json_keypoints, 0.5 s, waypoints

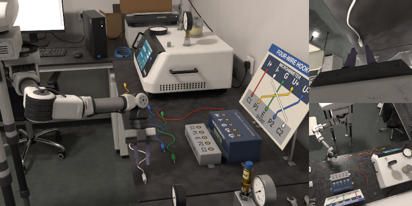R 636 -359 53, -5 -56 -83, 100 -8 -1, 27. Camera 418 -1430 804, 22 88 -42, 97 -24 -1
{"arm": {"points": [641.9, -292.1, 152.5, 612.4, -357.4, 53.4, 659.5, -361.2, 53.2]}}

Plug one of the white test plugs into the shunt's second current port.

{"arm": {"points": [638.8, -316.5, 108.2, 609.4, -381.3, 8.7, 656.5, -385.1, 8.4]}}
